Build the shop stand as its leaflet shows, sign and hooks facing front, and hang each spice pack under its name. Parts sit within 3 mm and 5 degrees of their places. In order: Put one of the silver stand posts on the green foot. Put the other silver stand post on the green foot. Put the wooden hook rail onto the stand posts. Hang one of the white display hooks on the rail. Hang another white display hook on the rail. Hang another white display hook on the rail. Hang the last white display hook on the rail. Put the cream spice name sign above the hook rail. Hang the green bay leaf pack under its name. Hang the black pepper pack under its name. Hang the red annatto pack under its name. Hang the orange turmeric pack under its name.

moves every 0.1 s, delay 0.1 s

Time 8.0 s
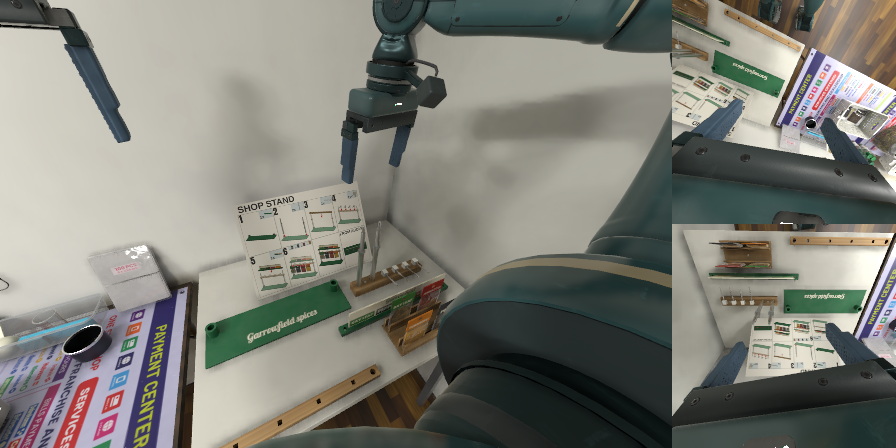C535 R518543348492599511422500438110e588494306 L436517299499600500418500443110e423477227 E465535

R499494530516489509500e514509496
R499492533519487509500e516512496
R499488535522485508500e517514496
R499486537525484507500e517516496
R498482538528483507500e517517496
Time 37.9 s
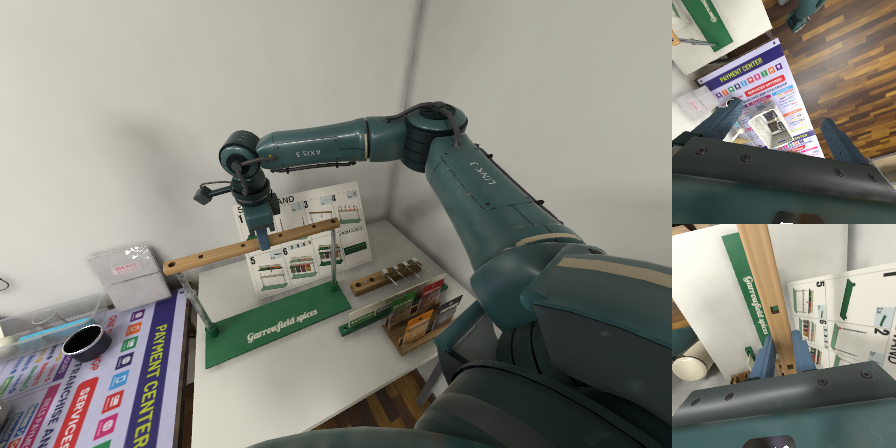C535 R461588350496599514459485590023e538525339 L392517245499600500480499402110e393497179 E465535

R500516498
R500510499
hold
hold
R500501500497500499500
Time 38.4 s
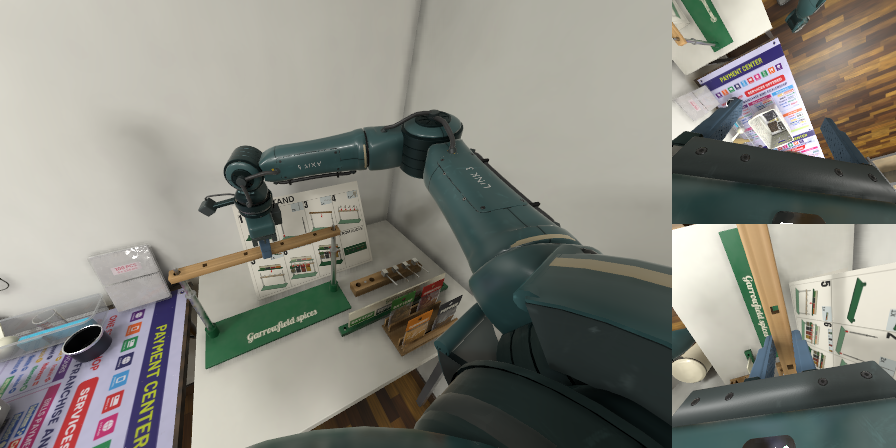C535 R461593350496599514459485590023e538528340 L392517245499600500480499402110e393497179 E465535

R500502500493500497500
R500502500492500496500
R500503500492500497500
R500510500495500498500
R500519500
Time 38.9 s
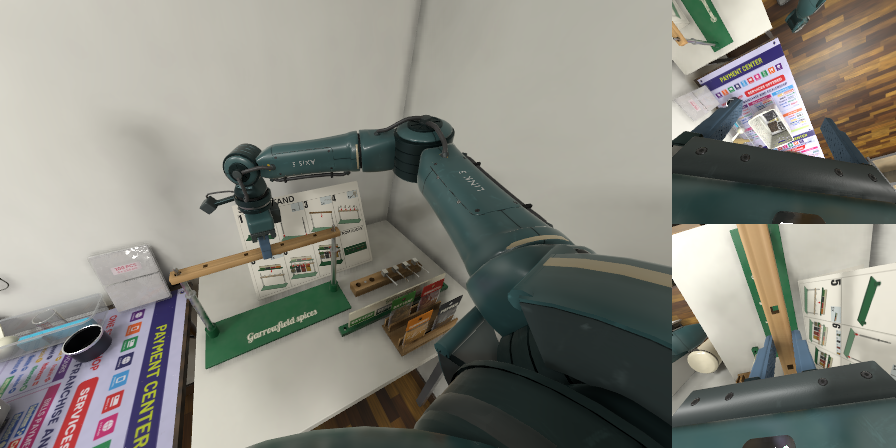C535 R461595350500600503458498591023e536530340 L392517245499600500480499402110e393497179 E465535

R500524500499500499500
R500525500498500499500
R500521500
R500516500498500499500
R500509500
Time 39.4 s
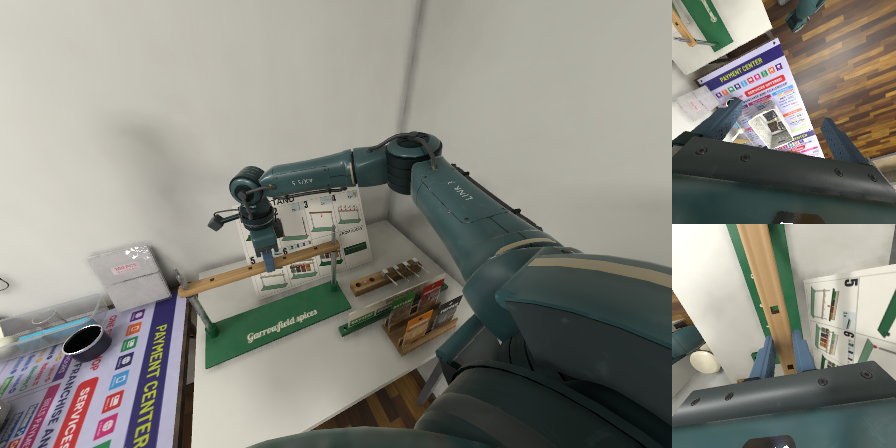C535 R461606349502600500458501591023e534536341 L392517245499600500480499402110e393497179 E465535

hold
hold
R501501500500500500518
hold
R500501500
hold
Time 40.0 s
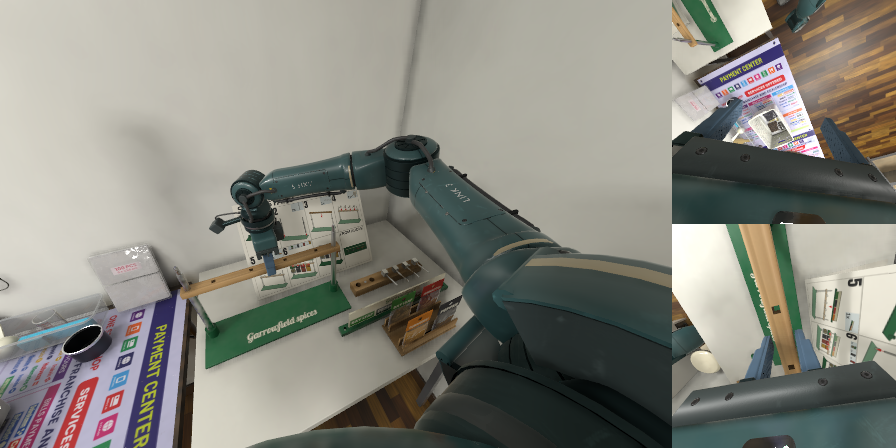C535 R461608350502600499458502591036e533537341 L392517245499600500480499402110e393497179 E465535

hold
hold
hold
hold
hold
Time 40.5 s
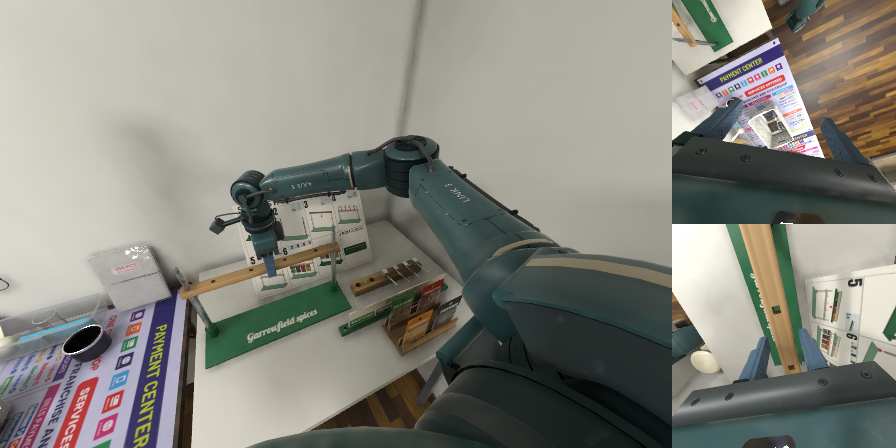C535 R461608350502600499458502591042e533537341 L392517245499600500480499402110e393497179 E465535

hold
hold
R500488500500501500500
R502475500500502500489e503485499
R509464500500507500500e511479499
R518463500500512500500
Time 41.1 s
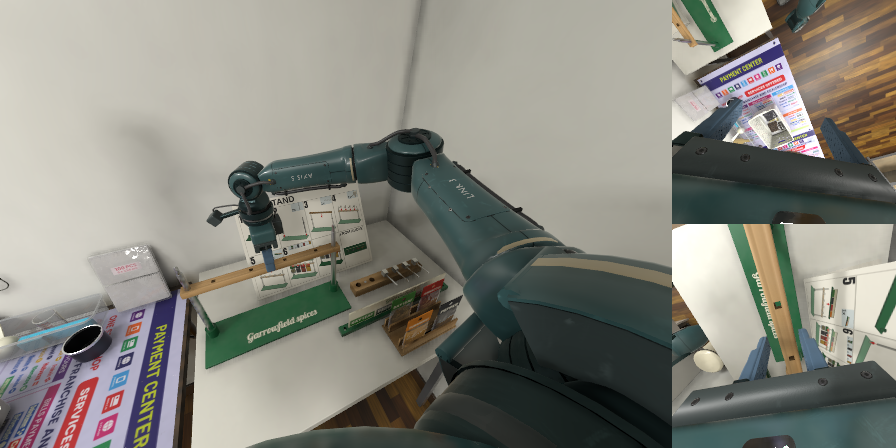C535 R462602350502600499460502592037e534535340 L392517245499600500480499402110e393497179 E465535

R532471501500516500500
R543483502500518499500
R548495503500519499500
R547503504500520499500
R545509505500520500500
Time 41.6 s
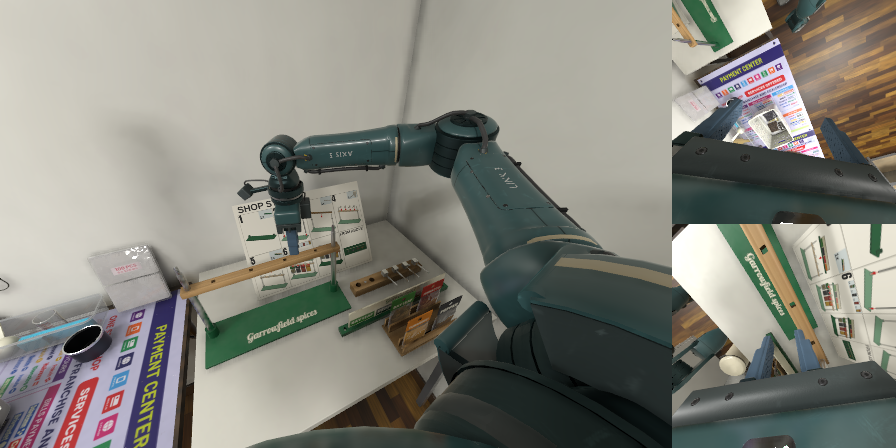C535 R481591350502600499490501599031e551528340 L392517245499600500480499402110e393497179 E465535

R543513506500519500500
R540515507500519499500e536506492
R538516508500519499500e532506491
R537518509500519499500e531508490
R537520509500519500500
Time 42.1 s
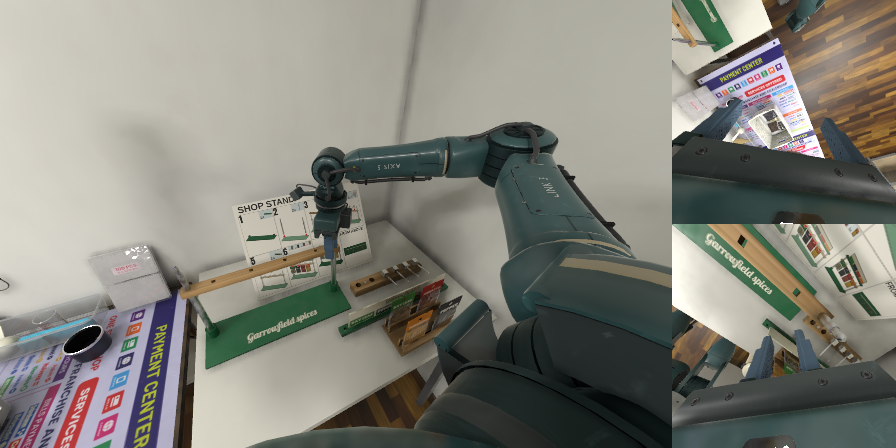C535 R502599353502600499524501597031e571532337 L392517245499600500480499402110e393497179 E465535

R535521510500520500500
R534522512501520500500
R532523514501519499500
R532525515500519499500
R531526516500519500500
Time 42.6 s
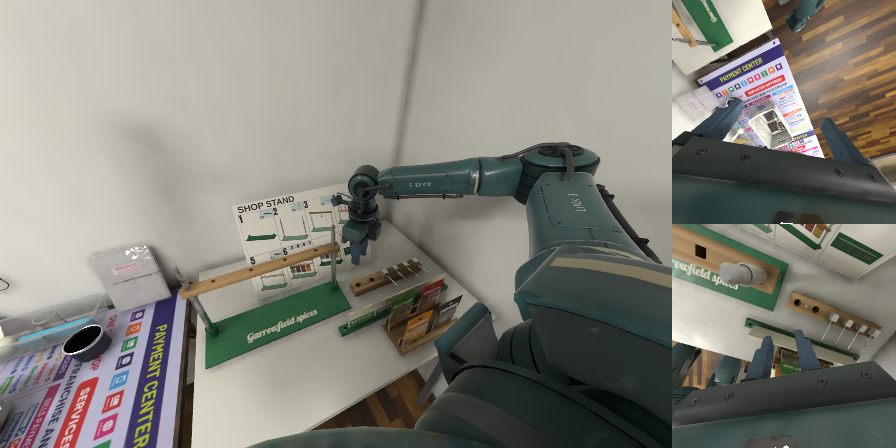C535 R520610359502600499556499583031e585538331 L392517245499600500480499402110e393497179 E465535

R530528517500519500500
R530530520501519500500
R529532523501519500500
R528534525500519500500e499506500
R526534525500518500500e494505504
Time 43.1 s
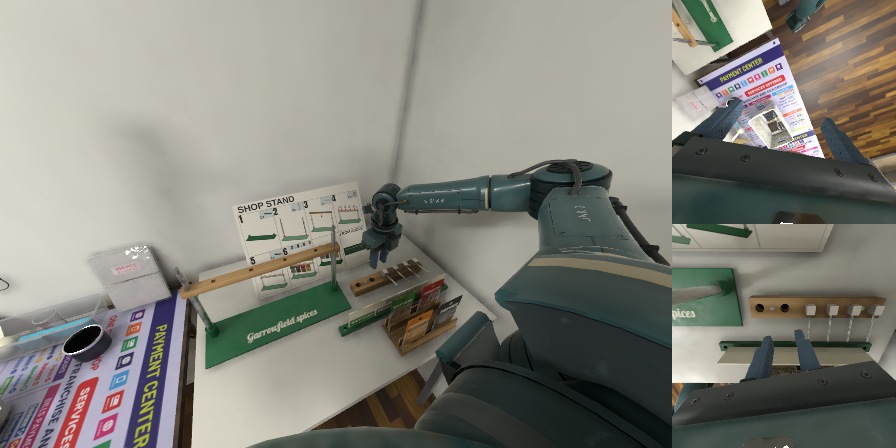C535 R536625369502600499581499559031e591543327 L392517245499600500480499402110e393497179 E465535

R522529522501515500500
R516522517501510500500
R508511510501505500500
R503504503
hold
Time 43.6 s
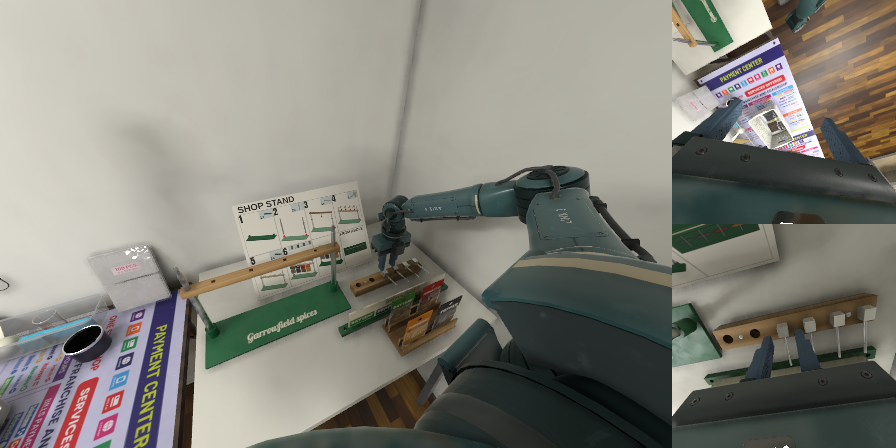C535 R544637377502600499591499542031e588546329 L392517245499600500480499402110e393497179 E465535

hold
hold
hold
R499510500
R498520499
R499523499
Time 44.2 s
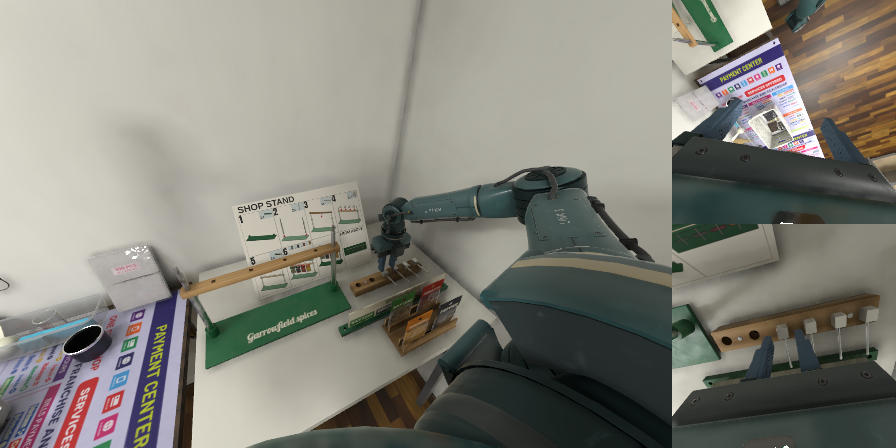C535 R544640377502600499591498542031e588546330 L392517245499600500480499402110e393497179 E465535

R499518500
R500510500
hold
hold
R500500500500500500470
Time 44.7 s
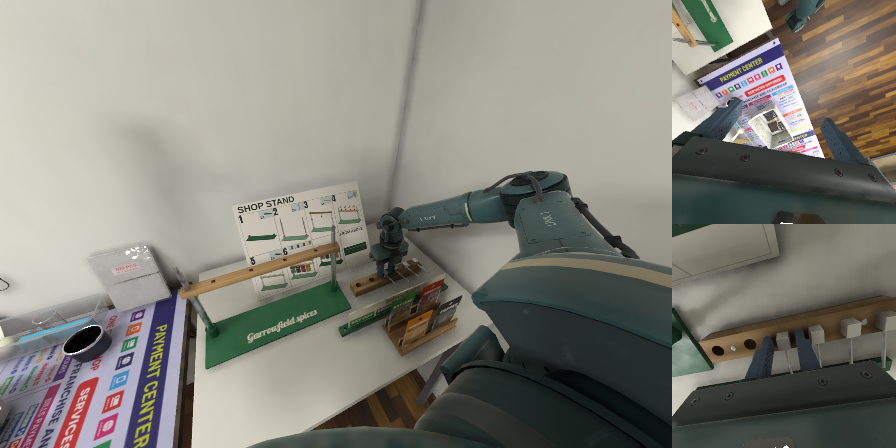C535 R544646377502600499591498542031e585549331 L392517245499600500480499402110e393497179 E465535

hold
hold
hold
hold
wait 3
R500487500
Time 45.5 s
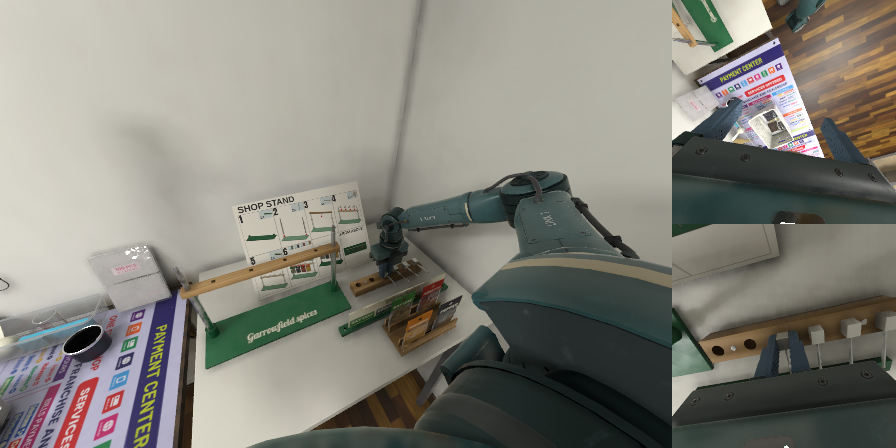C535 R544646377502600499591498542015e585549331 L392517245499600500480499402110e393497179 E465535

R499473499
R496463496
R491461492
R482459486
R473459480e502488498
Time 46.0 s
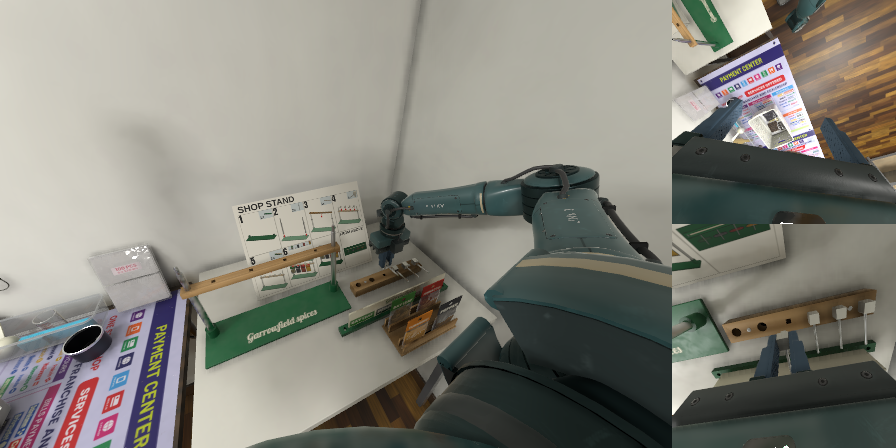C535 R541631375502600500591498542015e590545328 L392517245499600500480499402110e393497179 E465535

R466461477e496487502
R462464477e489488507
R459468477e485488509
R456470477
R455473478
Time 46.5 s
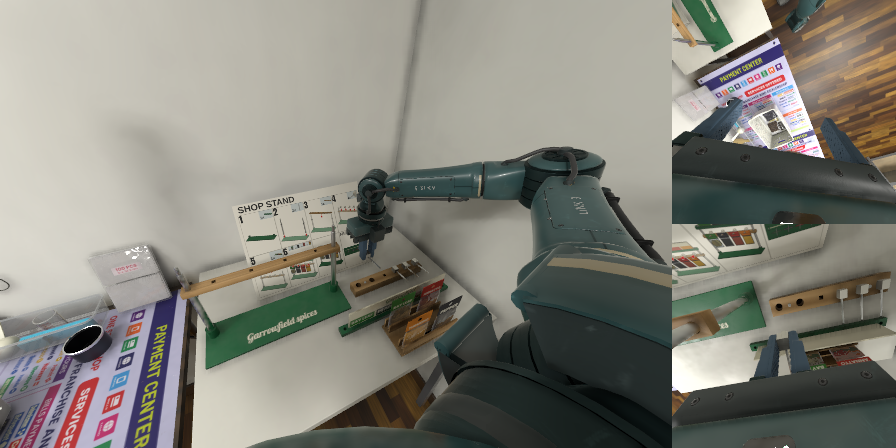C535 R522612364502600500591498542015e587539330 L392517245499600500480499402110e393497179 E465535

R453475479
R451477480
R450479480
R449481481
R449483482e456485509
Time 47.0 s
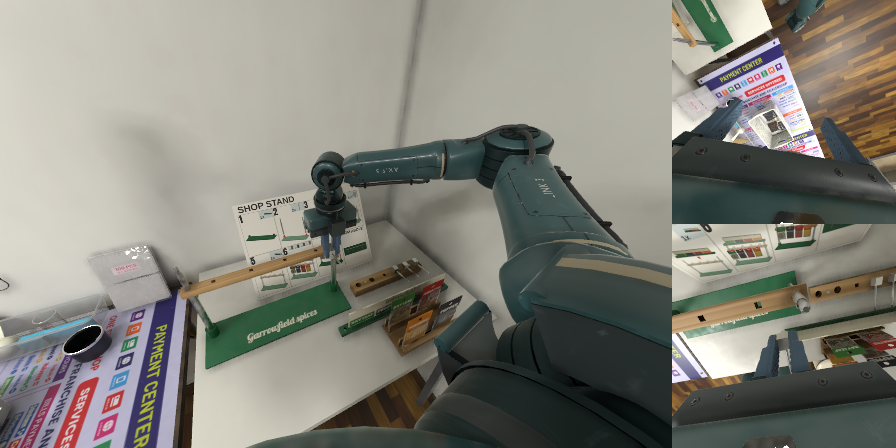C535 R497599353502600500591498542015e571533337 L392517245499600500480499402110e393497179 E465535

R447485483
R446487483
R446489484
R446491485
R445493486
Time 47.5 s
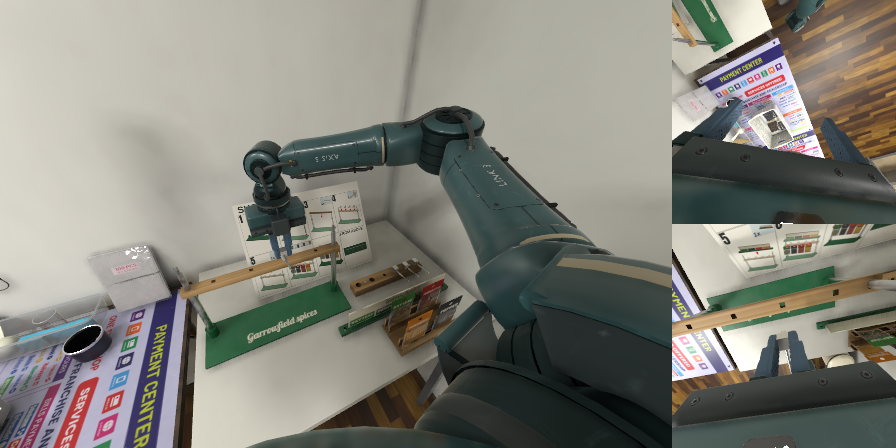C535 R470592345502600501591497542015e545527340 L392517245499600500480499402110e393497179 E465535

R445495486
R444498487
R445501488
R451507491
R459512494
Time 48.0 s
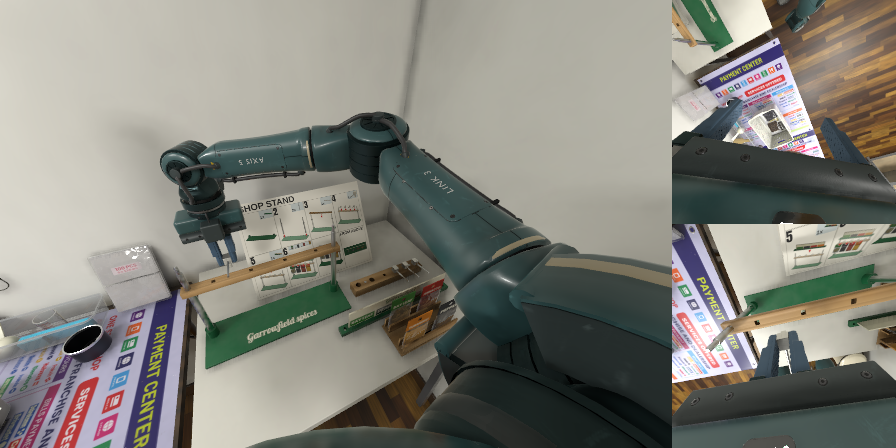C535 R441591338502600501591497542015e517528335 L392517245499600500480499402110e393497179 E465535

R475517497
R489518499
R498512501
hold
hold
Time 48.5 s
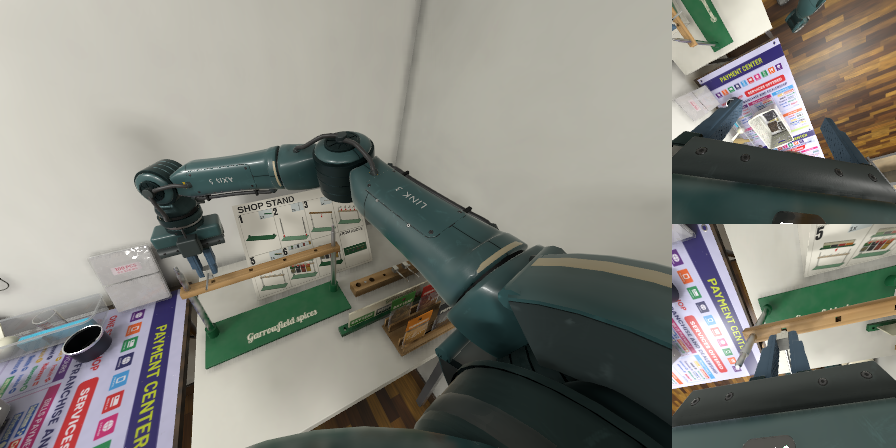C535 R432598337502600501591498542015e505533330 L392517245499600500480499402110e393497179 E465535

hold
R501504500
R501508499
R501511499
R500511500
R500511500
